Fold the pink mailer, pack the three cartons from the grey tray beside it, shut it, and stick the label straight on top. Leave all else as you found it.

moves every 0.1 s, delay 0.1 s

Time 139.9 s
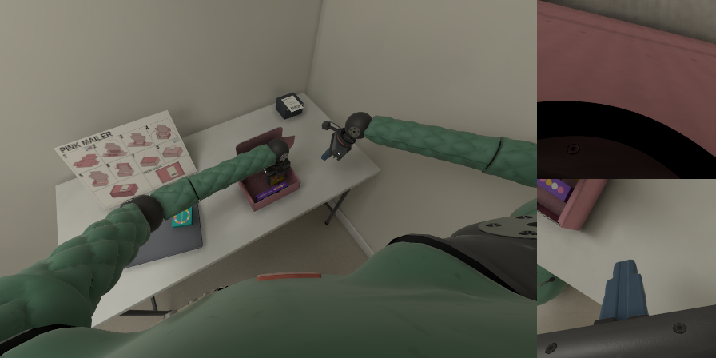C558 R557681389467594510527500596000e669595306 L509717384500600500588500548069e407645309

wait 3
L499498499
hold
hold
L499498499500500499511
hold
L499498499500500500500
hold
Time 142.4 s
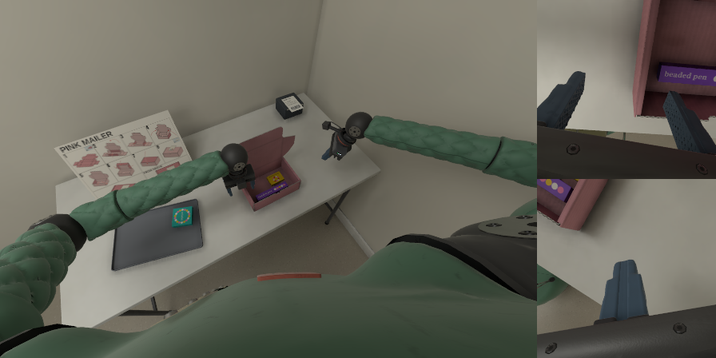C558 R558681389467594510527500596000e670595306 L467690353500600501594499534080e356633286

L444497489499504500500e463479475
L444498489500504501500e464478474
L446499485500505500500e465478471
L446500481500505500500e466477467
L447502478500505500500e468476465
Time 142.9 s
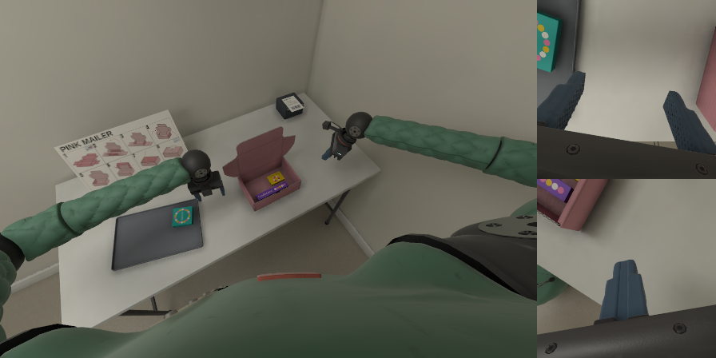C558 R558681390467594510527500596000e670594306 L439689347501600500597499526080e336621269

L447506477500505500500e470476464
L449510478500505500500e474478466
L454520480500505500500
L466533485500504500500
L478533490500503500500
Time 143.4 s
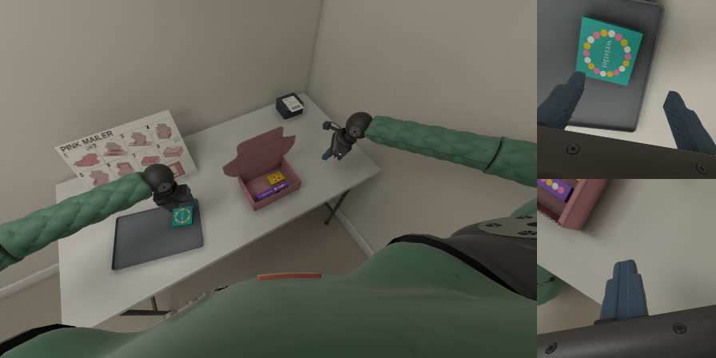C558 R559681390467594510527500596000e671594307 L412698336501600500599499516080e324611252

L489518495
hold
L501499499
hold
hold
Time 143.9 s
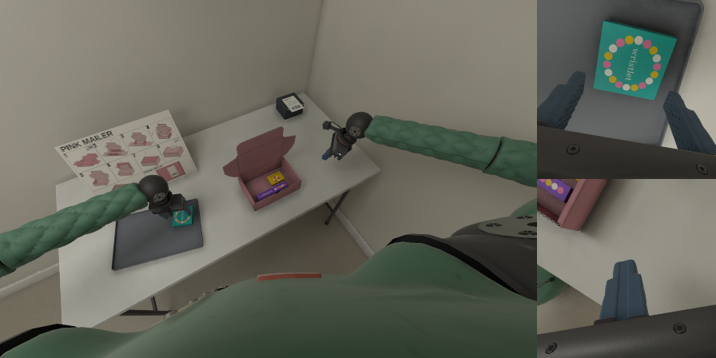C558 R559681390467594510527500596000e671594307 L410703335501600500599499515080e324611249

hold
L500499499
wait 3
L501505499500500501514
L502512499
L501519499500501500500
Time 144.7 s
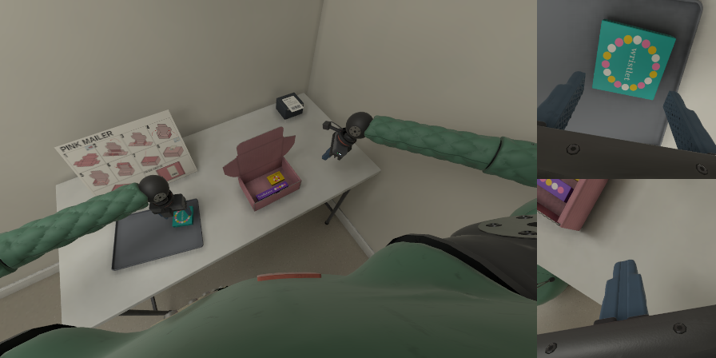C558 R559681390467594510527500596000e671594307 L410705335500600500599500515080e325613250

L500522499
L499522499500500500500
L500517499
L499509499
hold
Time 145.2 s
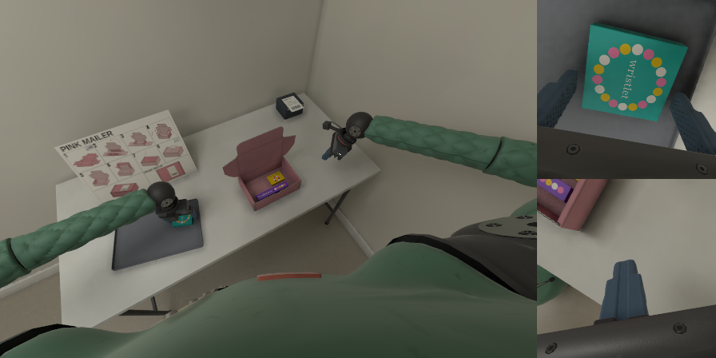C558 R559681390467594510527500596000e671594307 L411715335500600500599500515094e328617250

L499499499
hold
L500499499500500500497
hold
L499500499500500500497
hold
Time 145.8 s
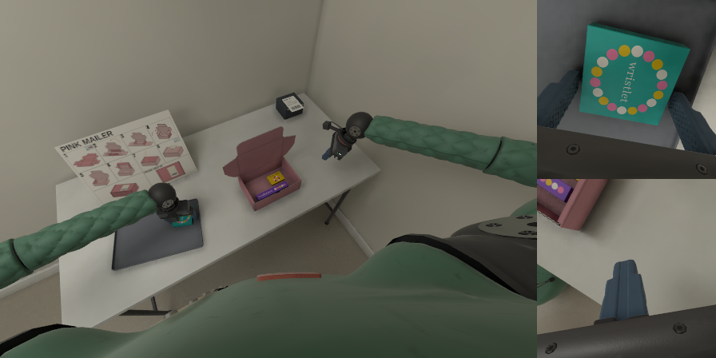C558 R559681390467594510527500596000e670594307 L411716335500600500599500515088e328618251

L499500498500500500497
hold
L499500499500500500497
hold
L500499499501500500497
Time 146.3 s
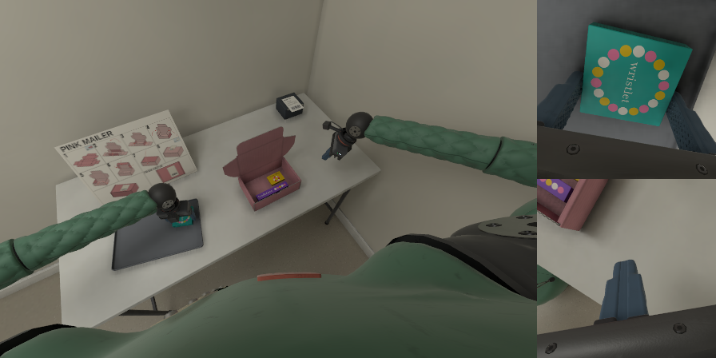C558 R559681390467594510527500596000e671594307 L410716335500600500599500515082e328618251

L500499499e501499505
L499499499500500500497
L499499499
L500497499
L500484499
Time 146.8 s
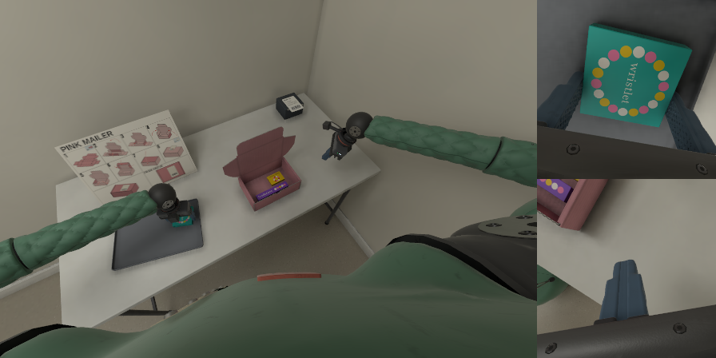C558 R559681390467594510527500596000e670594307 L410716335500600500599500515079e327617251

L500469499
L503459500500499500500
L509455502500498499500
L520457508500496499500
L530463513500494500500e511505528
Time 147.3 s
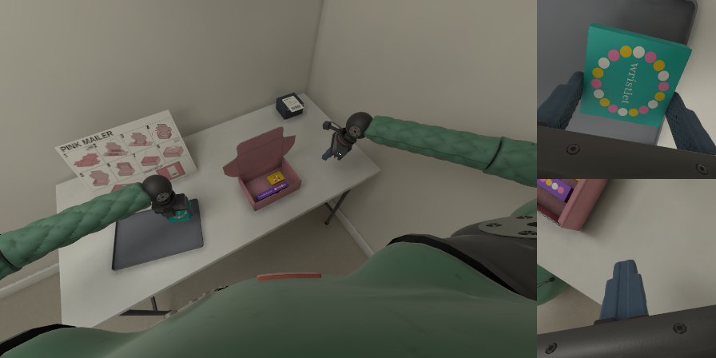C558 R559681390467594510527500596000e671594307 L413699336500600500599500517079e325612253

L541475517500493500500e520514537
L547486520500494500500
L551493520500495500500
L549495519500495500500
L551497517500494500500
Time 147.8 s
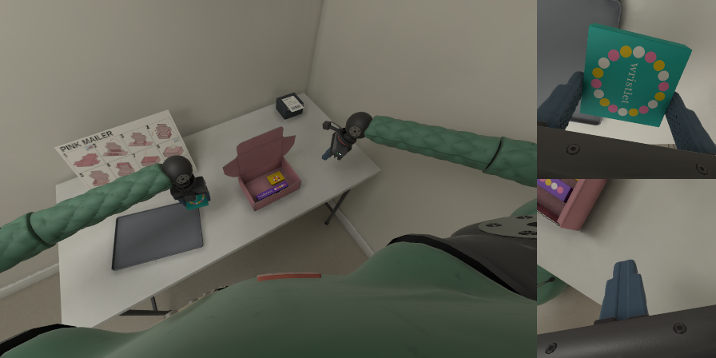C558 R558681390467594510527500596000e670594307 L436689346500600500596500527079e339623271

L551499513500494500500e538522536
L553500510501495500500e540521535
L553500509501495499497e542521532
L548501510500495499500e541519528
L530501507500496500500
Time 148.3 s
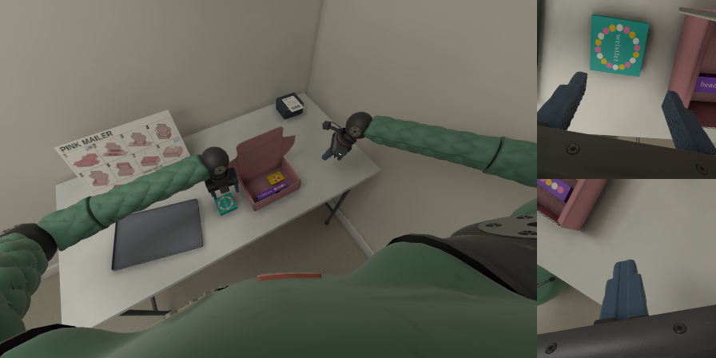C558 R558681389467594510527500596000e670594307 L464689353500600500593500537075e358634287

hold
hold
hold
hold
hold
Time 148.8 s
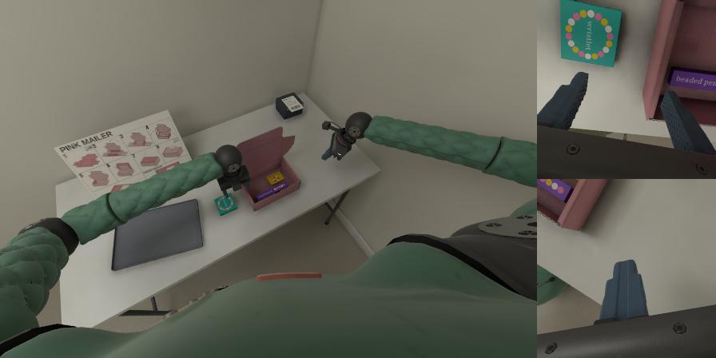C558 R558681389467594510527500596000e670594307 L469690354500600500592500539075e361635288

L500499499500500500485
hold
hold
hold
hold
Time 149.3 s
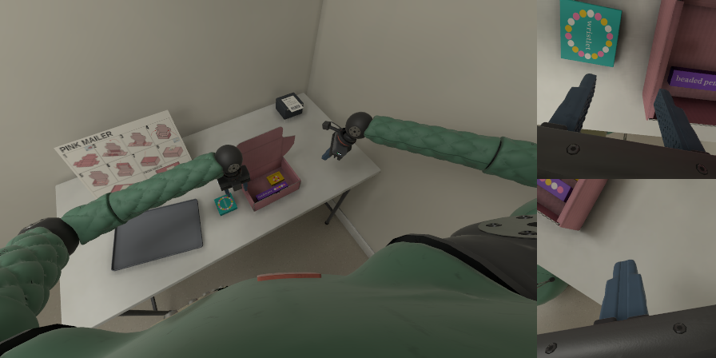C558 R558681389467594510527500596000e670594306 L469690354500600500592500539060e361635288

hold
hold
L493498496500500500534
L484498492500499500500
L469498486
L457498482500499500500
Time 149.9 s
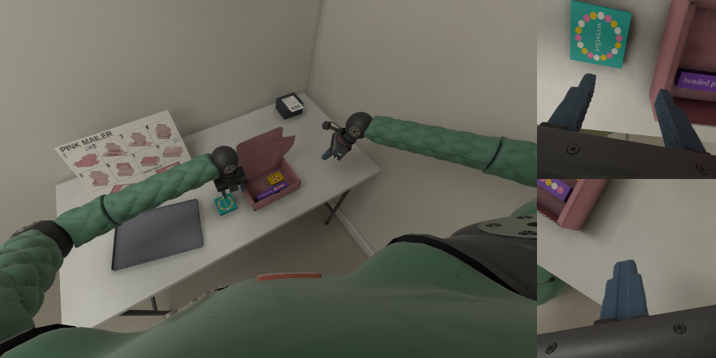C558 R558681389467594510527500596000e670594306 L462690351500600500592500540083e355633283

L451497481501498500500e465483472
L457498485
L487506499500499500500
L518517512499499500500
L526532513499499500500
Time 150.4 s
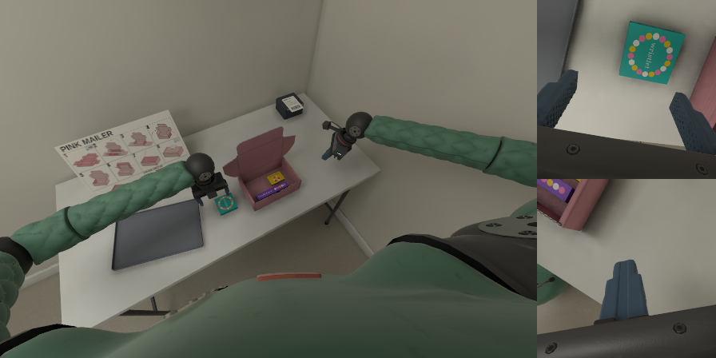C558 R559681390467594510527500596000e671594307 L451693349500600500591500543094e348630277

L516540508500499500500
L504528501501499500500
R497496497 L499509498
hold
hold
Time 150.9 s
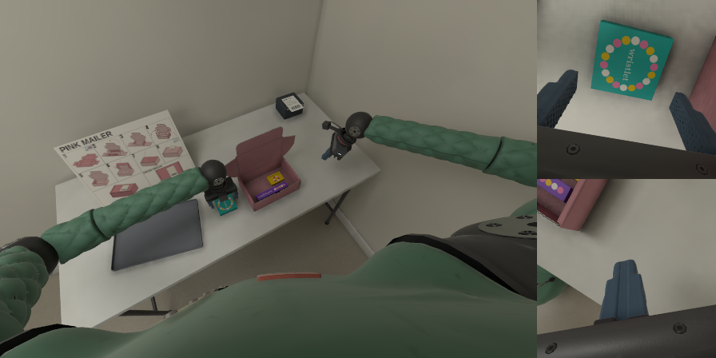C558 R558681389467594510527500596000e670594307 L454704350500600500590500544094e352636276

L501509499e505501505
L502519500
L501522499
L499519499
L499515499
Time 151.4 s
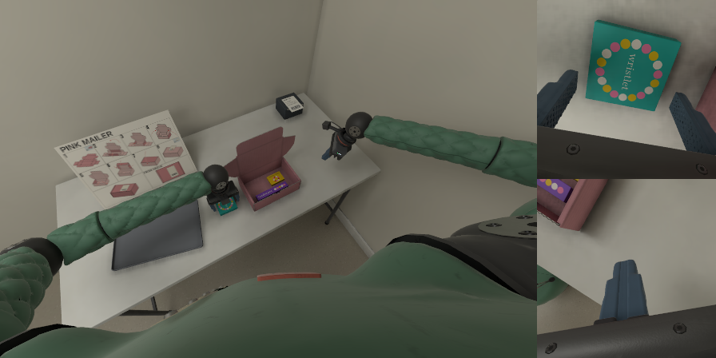C558 R558681390467594510527500596000e670595307 L455713350500600500590500544094e354638275

L499513499
L499508498
hold
hold
hold
L500499500500500500497
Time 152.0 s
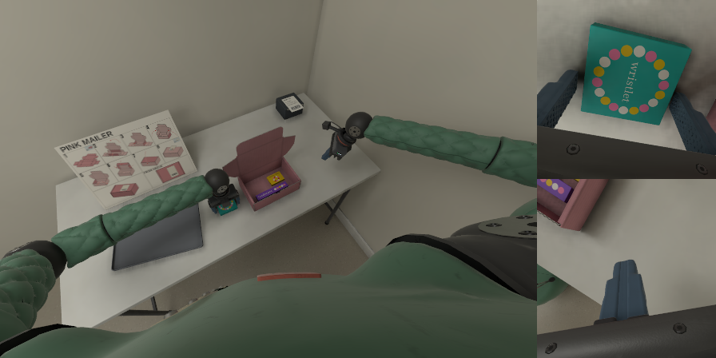C558 R558681390467594510527500596000e670595307 L455717350500600500590500544094e356639275

L499500500
L499500499
L499500499500501500497
hold
L500499499500500500497
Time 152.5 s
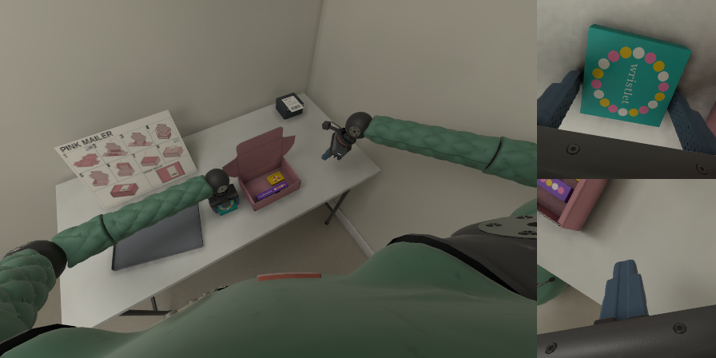C558 R558681390467594510527500596000e670595307 L454717351500600500590500543088e356639275

hold
L500499499500500500497
L499499499
L499499499500500500497
hold
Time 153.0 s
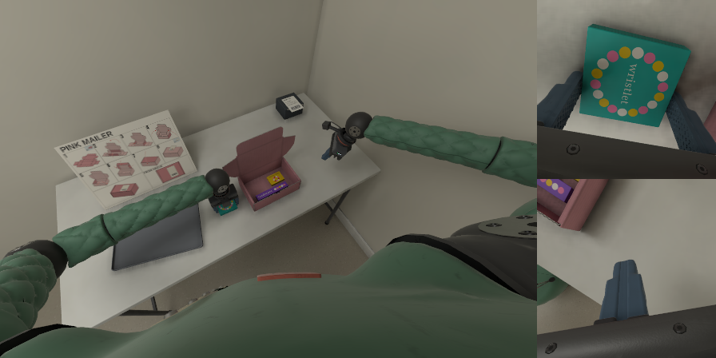C558 R558681390467594510527500596000e670595307 L455717351500600500590500543080e356639275

L500499499500500500497
hold
L499499498
hold
hold
hold
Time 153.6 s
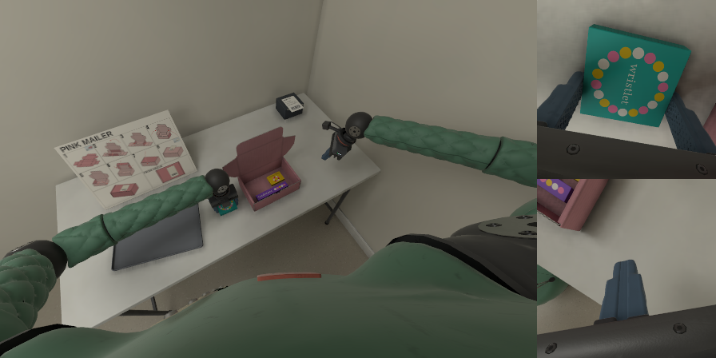C558 R558681390467594510527500596000e670595307 L454717350500600500590500543079e356639275

L499484499
L500468499e494491507
L502457500e494488511
L506454502500499500500e498489514
L516455506500498500500e507494520
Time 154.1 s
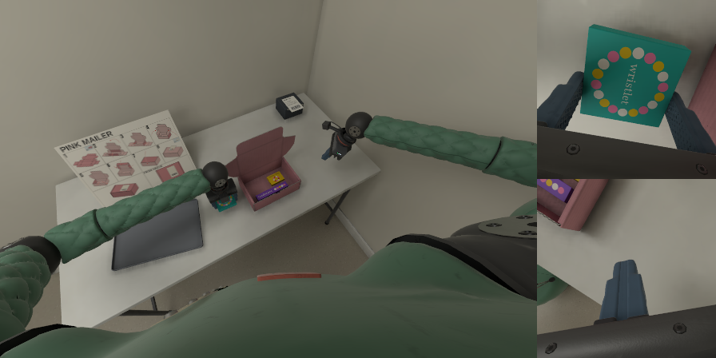C558 R558681390467594510527500596000e670595307 L456702351500600500590500544079e353635278

L527460510500498500500e518499527
L538474515e530506532
L546487519500498500500e540510535
L549496522e545511535
L546499526e546508533
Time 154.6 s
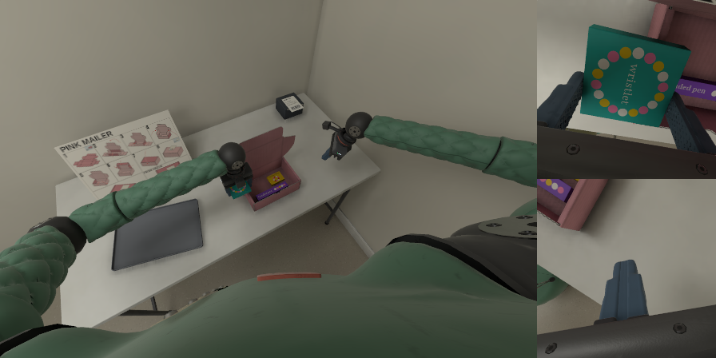C558 R558681390467594510527500596000e670594307 L476690360500600500589500547079e369638293

L538502533501498499500e544505531
L530505537e539502529
L516504524
L504500508
hold
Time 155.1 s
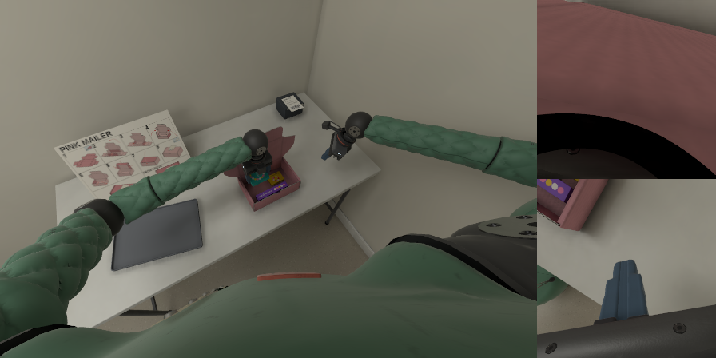C558 R557681389467594510527500596000e669594306 L489692373500600500588500548079e382639303

hold
hold
hold
L500514499
L500529499
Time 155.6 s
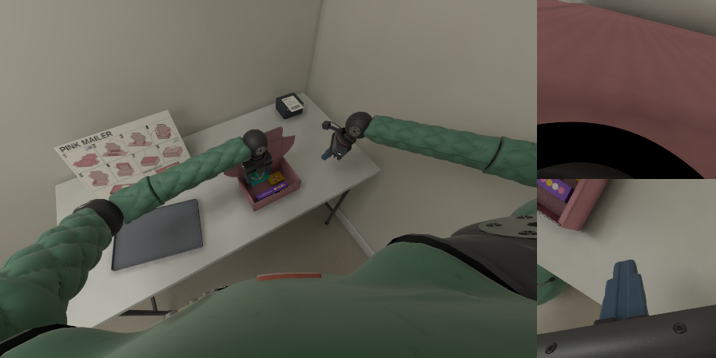C558 R558681389467594510527500596000e670594306 L489694373501600501588499548079e383639303

L499537498
L499534499500500500500
L499532499e511506499
L500527499
L500519499
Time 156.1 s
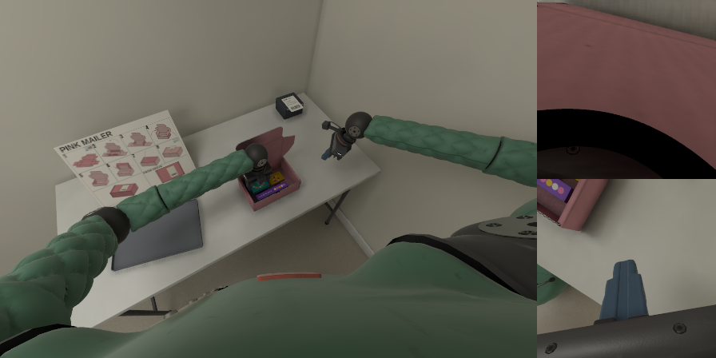C558 R558681389467594510527500596000e670595306 L489714373500600500588500548079e386644299

L500513498
L499505499
hold
hold
hold
R494493503500496500526 L499499499500500500509
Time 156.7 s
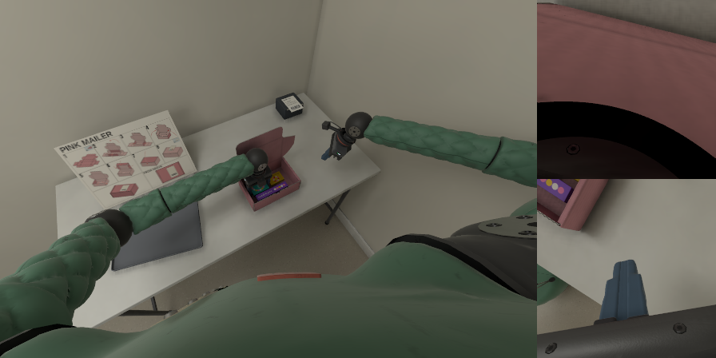C558 R557681389467594510527500596000e669595306 L489717373500600500588500548079e387645298

R489488508500491500500
R486485511501489499500
R486485511501489499500 L500496499
R483482514500486499500 L500482499
R479479517500483499500 L500465499
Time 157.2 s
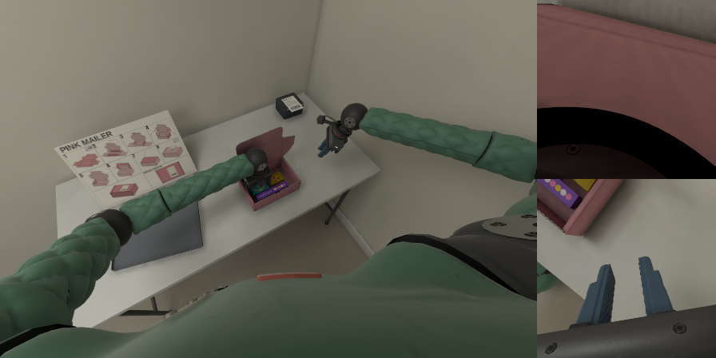C558 R552675394467594505511499599026e664598313 L489716373500600500588500548088e387645299

R477476519501482499500 L500454498e495487513
R478476518501482499500 L501449497
R480479515500484499500 L503450496500504501500
R485484512500488500500 L505455495500509501500
R490488508500492500500 L506464495500514500500
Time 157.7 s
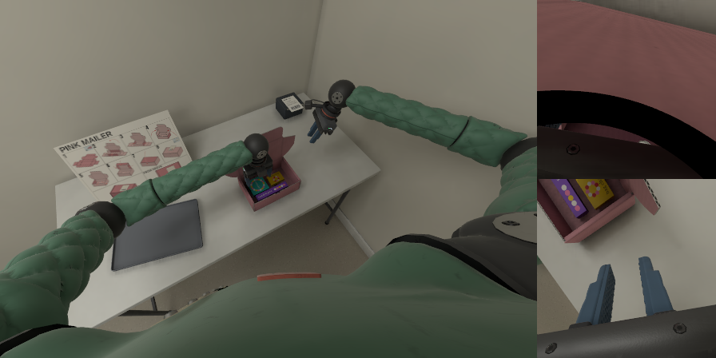C558 R541664404468595494479499598026e655601325 L491690371500600500590500543088e384638304

R493491505501494500500 L507471495499517500500e501482519
R495493503501496500500 L506478496499518501500
R495494502500497500500 L506478498500519501500
R495494502500496499500 L505479498500519500500
R494494503500496499500 L505479498500519500500
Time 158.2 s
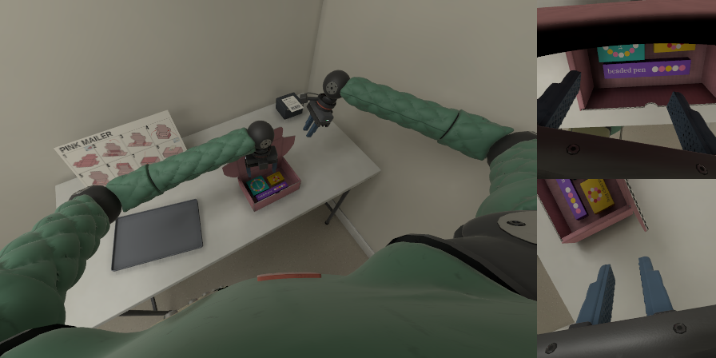C558 R538661407469595491470499595026e651601329 L494678370499600500599501511088e383630312

R494494503500496500500 L504478498500518500500
R495494503500496500500 L503476499500518501500
R495493503501496500500 L501475501500518501500
R494493504501496500500 L500474503500519500500
R494493504500495499500 L499474505500518500500
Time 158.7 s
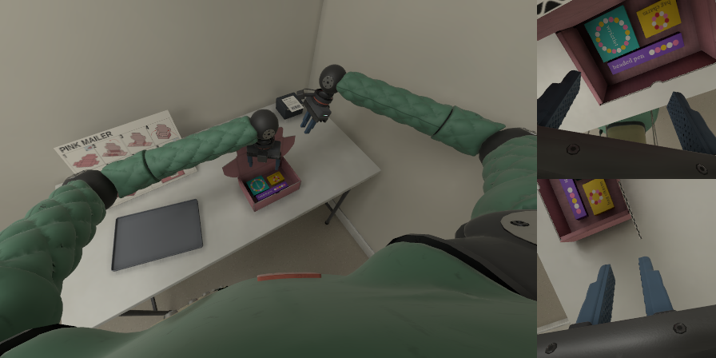C558 R536659409470595490464498593026e648602332 L496667371498600501598502480088e382621319

R494492504500495499500 L498474506500518501500
R494492504500496500500 L496473508500519501500e500476517
R495493504500496500500 L496474508500519500500e498475515
R495493503500496500500 L496475509500518500500
R495493503501496500500 L495476510500518500500
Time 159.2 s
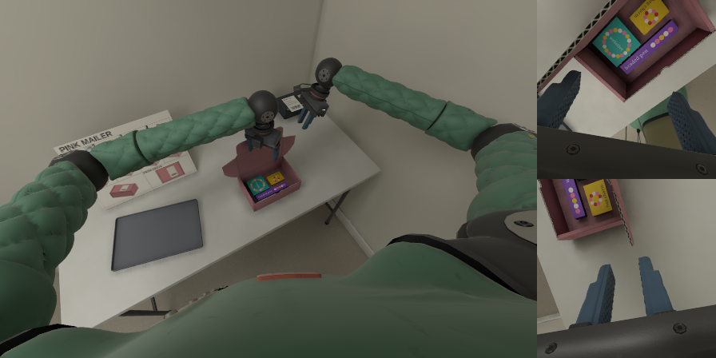C558 R533656412471595487456499590026e644602335 L495654375498600502586503448088e380609325

R495495502501496500500 L494478511500519501500
R495496500500497499500 L493481512501518501500
R494500498 L492486513501518500500
R494507497 L489490514500518500500
R493521496 L485493515500517500500
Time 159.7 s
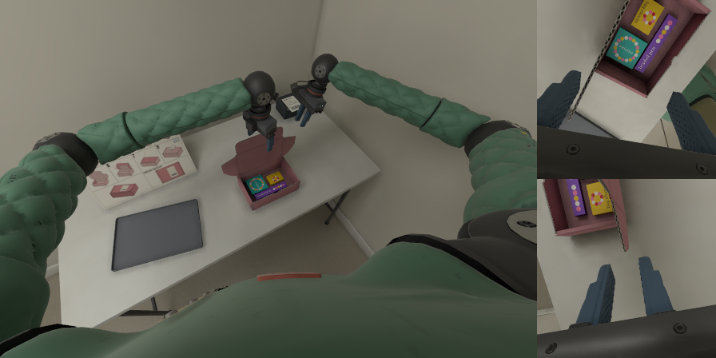C558 R531656413473595486452499588026e642603337 L491645382498600503563504423088e377599329

R492530495 L484494515501515500500
R493522495 L488496510501509500500
R497507497
L500499498500501500500
hold
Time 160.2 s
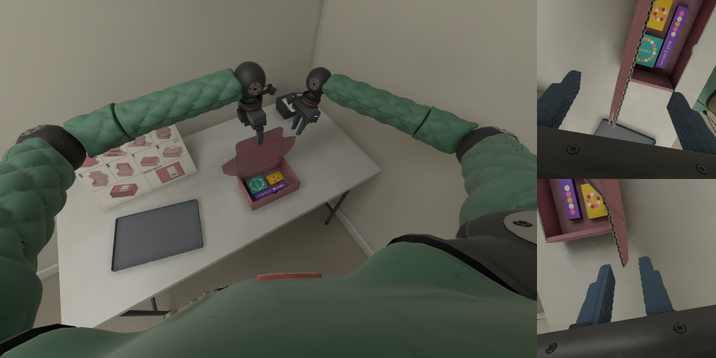C558 R529665411473595486452499588026e640606336 L487644387498600504549504413088e375596329

hold
hold
hold
L498499499
R499498500 L498499498
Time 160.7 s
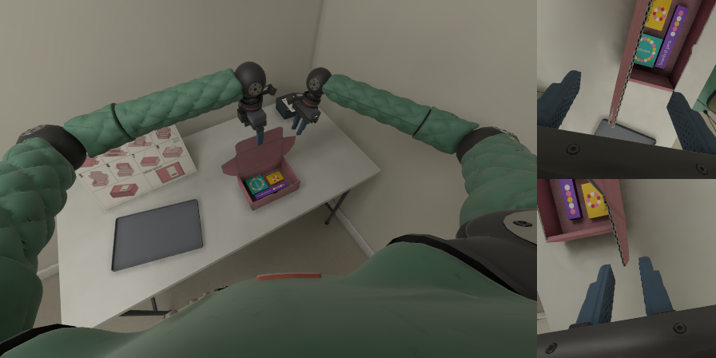C558 R529665411473595486452499588026e640606337 L487644387498600503548504413088e375596329

hold
hold
hold
R498506496501502501500 L499513500501502501460
R497513493502503501500 L498528501503503501460
R495519493 L498535502504503502460
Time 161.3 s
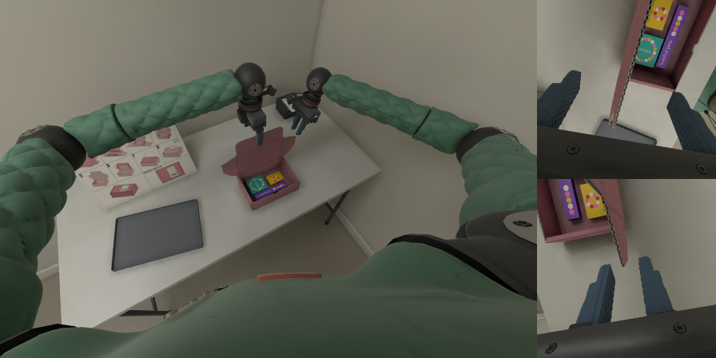C558 R528667411471595487453498588026e641608335 L486648387497600504547505412076e375599328

R493520495501501500500 L497532503506501503460
R493516496 L497523503510500505477e505504501
R496511497 L497513503513500506500
L499503501510500504500
hold
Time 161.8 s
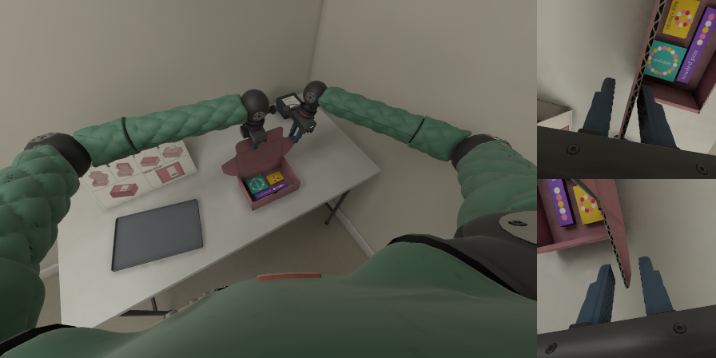C558 R526676409471595488455497589026e639611334 L485661390490597520544522413024e376601327

hold
hold
R499499499500500500474 L498498501506500504500
L497497503513500507500
L498497501516500509500
